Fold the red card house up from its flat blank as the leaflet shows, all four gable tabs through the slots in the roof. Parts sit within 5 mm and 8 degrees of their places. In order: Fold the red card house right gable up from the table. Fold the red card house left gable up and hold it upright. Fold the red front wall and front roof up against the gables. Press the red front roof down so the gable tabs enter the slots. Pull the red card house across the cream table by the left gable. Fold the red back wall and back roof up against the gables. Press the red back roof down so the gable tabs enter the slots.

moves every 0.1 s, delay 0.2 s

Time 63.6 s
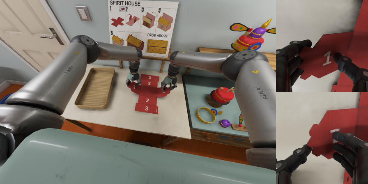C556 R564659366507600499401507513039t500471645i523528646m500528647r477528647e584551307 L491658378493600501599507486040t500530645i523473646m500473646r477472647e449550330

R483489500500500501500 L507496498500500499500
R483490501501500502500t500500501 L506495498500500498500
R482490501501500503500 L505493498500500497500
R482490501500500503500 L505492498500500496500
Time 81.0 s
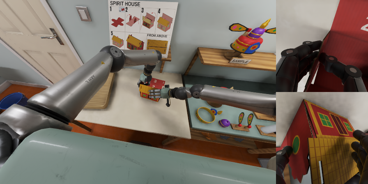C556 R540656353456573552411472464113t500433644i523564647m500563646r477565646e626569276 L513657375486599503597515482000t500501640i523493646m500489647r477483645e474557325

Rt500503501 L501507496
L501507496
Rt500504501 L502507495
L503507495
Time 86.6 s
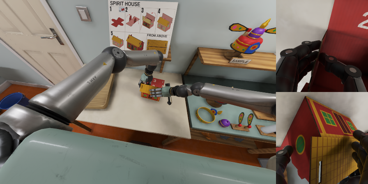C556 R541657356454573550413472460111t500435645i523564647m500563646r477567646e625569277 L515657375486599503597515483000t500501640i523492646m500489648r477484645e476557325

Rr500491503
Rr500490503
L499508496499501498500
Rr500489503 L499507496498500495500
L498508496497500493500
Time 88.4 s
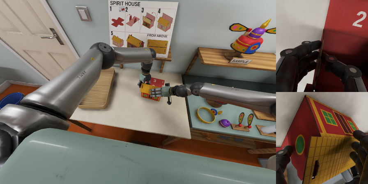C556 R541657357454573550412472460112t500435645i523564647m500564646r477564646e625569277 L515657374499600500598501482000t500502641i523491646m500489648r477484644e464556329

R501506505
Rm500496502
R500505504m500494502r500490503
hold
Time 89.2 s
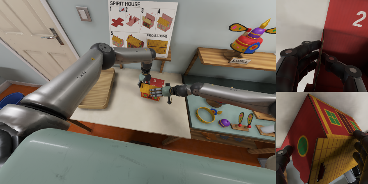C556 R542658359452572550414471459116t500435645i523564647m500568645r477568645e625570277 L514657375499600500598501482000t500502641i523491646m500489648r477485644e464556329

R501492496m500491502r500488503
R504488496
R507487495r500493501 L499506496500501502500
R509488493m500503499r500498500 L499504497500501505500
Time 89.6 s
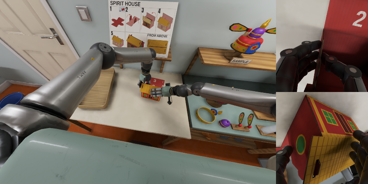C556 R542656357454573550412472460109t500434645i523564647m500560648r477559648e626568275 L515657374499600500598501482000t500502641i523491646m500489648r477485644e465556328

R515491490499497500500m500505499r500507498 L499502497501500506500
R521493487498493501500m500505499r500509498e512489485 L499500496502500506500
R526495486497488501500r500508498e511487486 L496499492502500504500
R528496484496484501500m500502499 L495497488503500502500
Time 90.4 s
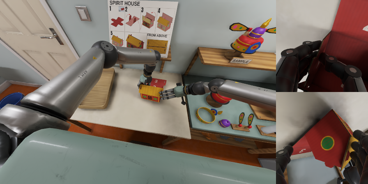C556 R559650346442575532426467442112t500434645i523564647m500564647r477564647e634559265 L512656368488599506598512484000t500502641i523493646m500489648r477484645e461552329

R513499493494482501500 L486496462505499498500
R506500497493483501500 L483496456506499497500
R496502502493485501500 L481496453506499497500
R488505506492485501500 L480496450506499497500
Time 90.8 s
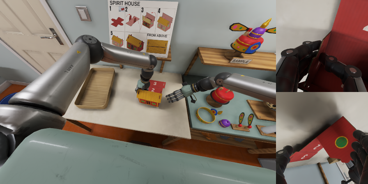C556 R567650342435576509443460428112t500434645i523564647m500564646r477564647e630556271 L507655354491599513598511485000t500502641i523493646m500489648r477484645e447549331

R480509509491485500500 L482496451506499497500e488493500
R474510511491485500500 L483497453506499498500e499487499
R471512512492487500500 L485498461504499498500e503490499
R470512511493489499500 L487499468503499498500e500497500
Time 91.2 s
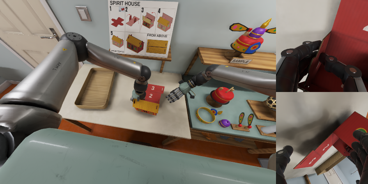C556 R563653344434574488459451423112t500434645i523564647m500564646r477564647e619557285 L500653337494597522599509487000t500502641i523493646m500489648r477484645e441548331

R470509510495491499500 L492498481e501500500
R471510506495492498500 L496500490e502502500
R469509503496493498500 Le500503500
R467507501497495499500 L500499499500500500500
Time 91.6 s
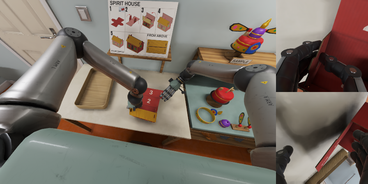C556 R550658349439572467474442423112t500434645i523564647m500564646r477564647e591561304 L495653323497596527599507489000t500502641i523493646m500489648r477484645e442544331

R466509497498496499500
R470507496498496499500
R478505496 L500500501498500501500
R486502497499499499500 L501503504495500501500
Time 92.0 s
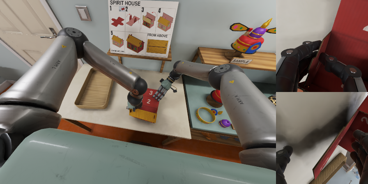C556 R536661350443571459479439424112t500434645i523564647m500564646r477564647e576566308 L495653323496596527599507489000t500502641i523493646m500489648r477484645e442545331

R493500498 L503505507491500502500
L503507509489500503500
L502508509489500503500
L502509508489500502500
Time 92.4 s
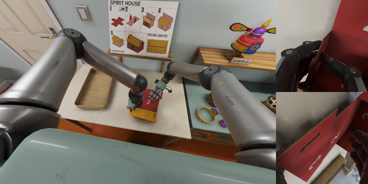C556 R531663349445571457480438424112t500434645i523564647m500564646r477564647e573567308 L496654325494598518599508488000t500502641i523493646m500489648r477484645e441546331

L502508506491500501500
L501507505493500501500
Rt500501499 L501505502t500482489m500518492r500510496
hold
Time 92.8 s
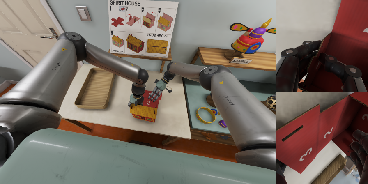C556 R531663349444571457479438424113t500434645i523564647m500564646r477564647e573567308 L496657328491599504599510487000t500501640i523493646m500489648r477484645e440548331

hold
hold
hold
hold
R501500500
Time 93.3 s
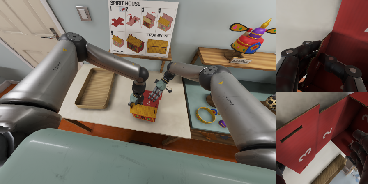C556 R531663350444571457479438424112t500435644i523564647m500564646r477564647e573567309 L497658329490600501599510486000t500501640i523493646m500489648r477483645e441549331

R502500500t500500501
R501499499
hold
hold
L502505500
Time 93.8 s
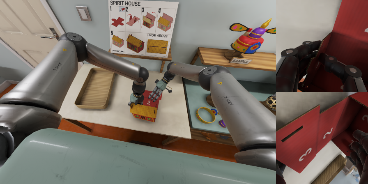C556 R531663350444571457480438424113t500434645i523564647m500564646r477564647e573567309 L497658329490600501599510486000t500501640i523493646m500489648r477483645e441549331

L503505499500500501500
L506505498i500514493m500519491r500509497
L508505498
Rt500501500 L508506497
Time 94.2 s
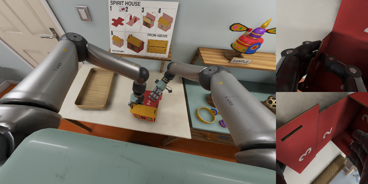C556 R532663350444571457479438424113t500434645i523564647m500564646r477564647e573567309 L497658329489599502598511486000t500501640i523493646m500489648r477483645e443549331

L506506497
hold
L503506498
L502506498
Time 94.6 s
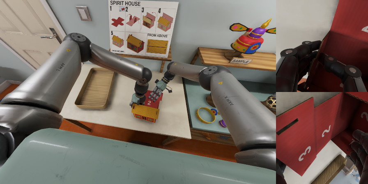C556 R531663350444571457479438424112t500434645i523564647m500564646r477564647e573567309 L500658329489599502598511486000t500500640i523492646m500488648r477483645e445549331

hold
hold
L502506498
hold
L504506498
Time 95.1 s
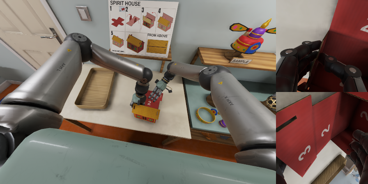C556 R531663350444571457479438424112t500434645i523564647m500564646r477564647e573567309 L500657328489599502598512486000t500501640i523492646m500488648r477483645e445549331

L504506497
L504506497
L503506498
hold
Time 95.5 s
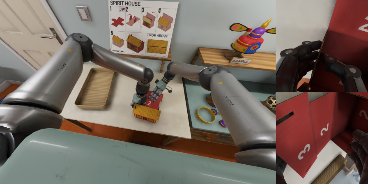C556 R531663350444571457479438424112t500434645i523564647m500564646r477564647e573567309 L501657328489599502598511486000t500501640i523492646m500488648r477483645e446549331

hold
hold
R504495495500501500500
R508490490500503500500 L501506498
R511485486500504500500
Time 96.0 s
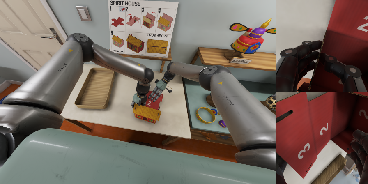C556 R531663350444571457479438424112t500434645i523564647m500564646r477564647e575566309 L502657328489599502598511486000t500501640i523492646m500488648r477483645e447549331

R510483483500504500500
R505481484501502500500 L501507498
R500481485
R496483485501500499500
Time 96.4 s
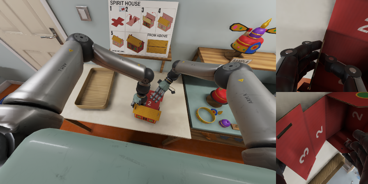C556 R535656344442571461475438425112t500434645i523564647m500564646r477564647e591559305 L502657328489599502598512486000t500501640i523492646m500488648r477483645e446549331

R494485484502500499500
R494486483504500499500
R494487483505500498500
R494489482506500498500e520491488
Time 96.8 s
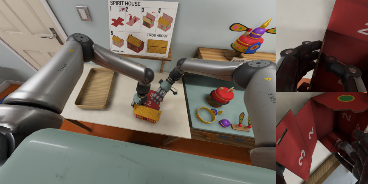C556 R533649338443573463474441423112t500434645i523564647m500564646r477564647e601555300 L502657328489599502598511486000t500501640i523492646m500488648r477483645e447549331

R494491482508500497500e520490488
R495494485510500497500
R496497487511500497500
R497499488513500496500
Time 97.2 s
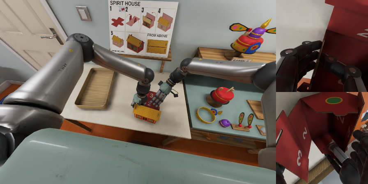C556 R531645331446579471472451417112t500434645i523564647m500564646r477564647e610551294 L502657328489599502598512486000t500501640i523492646m500488648r477482645e447549331

R496500489515500495500
R496502490516500495500
R497503491515500495500
R498502493512500496500
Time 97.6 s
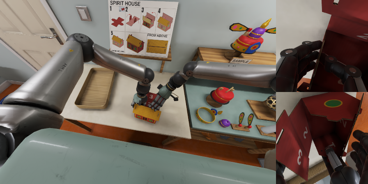C556 R529645326451587488470471409112t500434645i523564647m500564646r477564647e616550289 L502657328489599502598512486000t500501640i523492646m500488648r477482645e447549332

R498501495509500497500i500499500
R499501498
hold
Ri500497501
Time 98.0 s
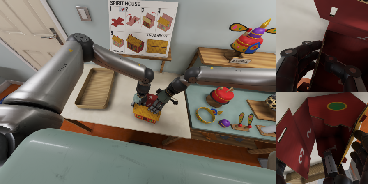C556 R529646324456590502469487406112t500434645i523566646m500564646r477564647e618549288 L502657328489599502598511486000t500501640i523492646m500488648r477482645e447549332

Ri500496501
L499506498t500486492i500511496m500515494r500507498
Ri500495501 L499503498t500495498i500504499m500505499r500502500
L498501498t500501500i500499500m500499500r500499500
Ri500494501 L498501498
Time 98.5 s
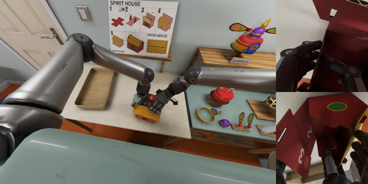C556 R529646324456590502468487406112t500435645i523566646m500564646r477564647e618549287 L502657328489599502598511486000t500501641i523492646m500488648r477482645e446549331

Ri500493502 Lt500501499
L499500499i500499500m500500499r500499500
Ri500493502 L499499501t500503500i500497500m500497500r500497500
Ri500492502 L499497505t500512502i500491500m500492499r500492500
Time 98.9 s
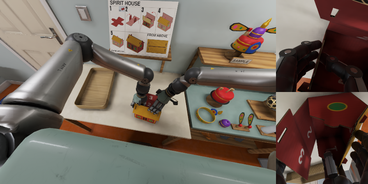C556 R529646324456590502468486406112t500435645i523566646m500564646r477564647e618549287 L502657328489599501598511486000t500503641i523490646m500486648r477481645e446549331

L498494509t500521503i500488500m500490499r500488501
L498490508t500523503i500487500m500490499r500486501
Ri500493502 L498486506t500516502i500490500r500490501
L497479504t500509502r500495501e497480499
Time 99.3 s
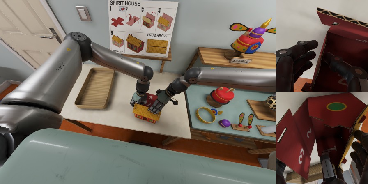C556 R529646324456590502468486406112t500435645i523565646m500564646r477564647e618549287 L501655331489599501598511486024t500519643i523480646m500477647r477470646e445547331

Ri500492502 L497473502r500499500e500470497
L498470501r500502500e499471496
L499470499r500503500
Ri500494501 L499472500r500503500
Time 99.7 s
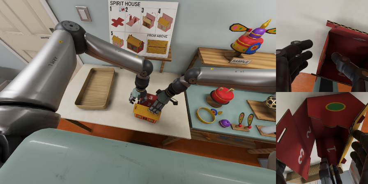C556 R529646324456590502468486406112t500434645i523563647m500564646r477564647e618549287 L500645332489599502598511486036t500528645i523474646m500474647r477466646e444537330

L499480500r500503500e498485497
L499489500r500503500e501490498
Ri500495501 Lr500503500e502495499
Lr500503500
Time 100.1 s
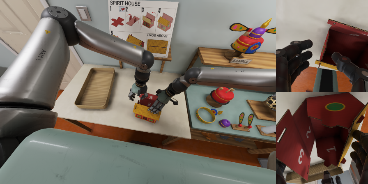C556 R529646324456590502468486406112t500434645i523563647m500564646r477564647e618549287 L500636332490599502598511486037t500528645i523474646m500474647r477469647e442530329

Lr500503500
Ri500496501 Lr500503500
hold
L500500500
L501500501r500501500
hold
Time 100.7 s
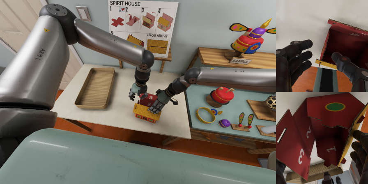C556 R529646324456590502468486406112t500434645i523563647m500564646r477564647e618549287 L500636332489599501598511486037t500528645i523474646m500474647r477473647e443530329

hold
R498499499501500498500i500497501m500499500 L496498501
R497498498502501497500i500499500m500495500r500496500 L490497504
R496497498502501496500m500492500r500492500 L482495509
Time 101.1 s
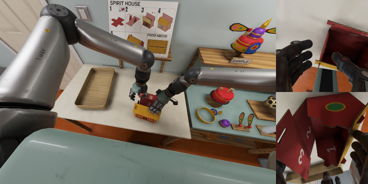C556 R529646324456590502468486406112t500434645i523563647m500564646r477564647e617549287 L500636333489599501598511486037t500528645i523474646m500474647r477474646e442530329

R496497497501501494500i500501500m500490500r500490500 L476494513
R496497497501500491500m500489500r500489500 L471493516
R496498496500499489500m500488500r500489500 L468492518
R496499496499499488500m500501500r500488500e473486519 L466491519
